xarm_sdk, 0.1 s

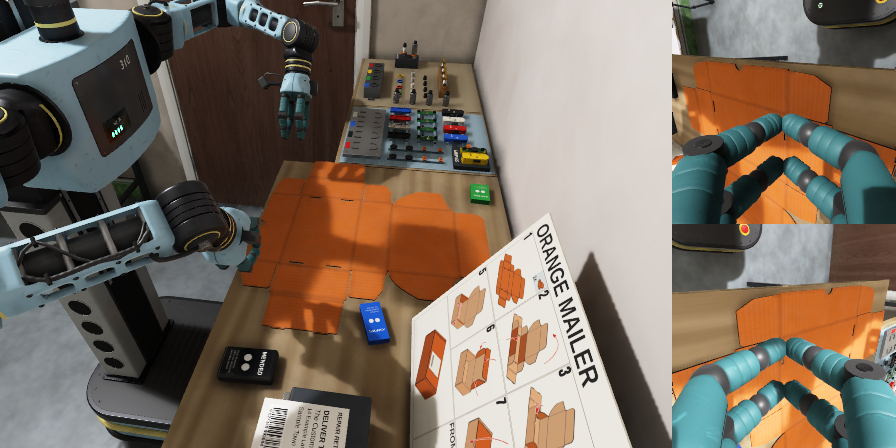R 386 -185 121, 0 60 -80, 0 80 60, 0, tips 19 -5 130, 19 8 131, -19 7 130, -19 -7 130. L 387 197 120, 0 -60 -80, 0 80 -60, 0, tips 19 5 130, 19 -8 131, -19 -7 131, -19 6 130. Base. Camera 613 -686 634, -11 74 -66, 99 14 0
right.set_servo_cartesian([385.7, -184.8, 120.5, 143.1, 0.0, 179.8])
right.set_gripper_position(0)
right.move_thumb(18.6, -5.1, 130.2)
right.move_index(18.6, 8.1, 130.6)
right.move_middle(-18.6, 6.6, 130.3)
right.move_ring(-18.6, -6.6, 130.3)
left.set_servo_cartesian([386.8, 197.5, 119.8, -143.1, 0.1, 179.8])
left.set_gripper_position(0)
left.move_thumb(18.6, 5.2, 130.2)
left.move_index(18.6, -8.1, 130.6)
left.move_middle(-18.6, -6.8, 130.5)
left.move_ring(-18.6, 6.3, 130.3)
base.move(0.0, 0.0, 0.0)

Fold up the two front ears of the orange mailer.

right.set_servo_cartesian([385.4, -184.1, 100.1, 143.1, 0.0, 179.8])
right.move_thumb(18.6, -3.9, 129.7)
right.move_index(18.6, 5.0, 128.8)
right.move_middle(-18.6, 3.4, 128.9)
right.move_ring(-18.6, -3.4, 128.9)
left.set_servo_cartesian([386.8, 197.2, 100.4, -143.2, 0.1, 179.8])
left.set_gripper_position(3)
left.move_thumb(18.6, 3.7, 129.6)
left.move_index(18.6, -5.1, 128.7)
left.move_middle(-18.6, -3.7, 128.6)
left.move_ring(-18.6, 3.1, 128.6)
base.move(0.1, -0.1, 0.0)
